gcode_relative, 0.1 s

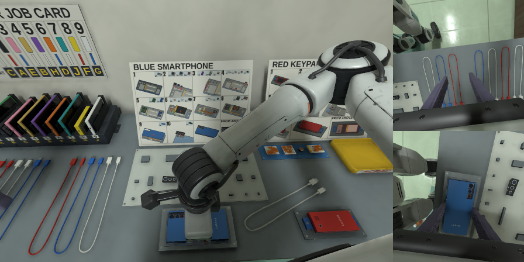R 282 -59 33, 0 -1 -100, 98 -21 0, 73. L 397 365 165, 0 0 -100, 20 98 0, 60. Base. Camera 147 -21 530, 66 -18 -73, -26 -97 0

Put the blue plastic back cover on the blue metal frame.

T1 G91 G1 X0.0 Y0.0 Z0.0 A0.0 B0.0 C0.0 S70.0
